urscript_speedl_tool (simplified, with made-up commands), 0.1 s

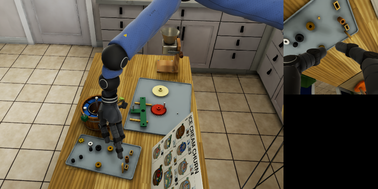R -118 815 614, -3 95 -30, 65 -21 -73, 52, tips 0 -20 177, 15 19 178, -15 90 178. Base. Camera 947, 1 67 74, 100 -1 0

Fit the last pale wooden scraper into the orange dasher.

speedl(in_tool([-0.010, 0.179, 0.099, -0.04, 0.05, -0.20]), a=5)
rq_move(168)
set_thumb([0.000, 0.000, 0.000])
set_index([0.000, 0.000, 0.000])
set_middle([0.000, 0.000, 0.000])
set_base([0.000, 0.000, 0.00])
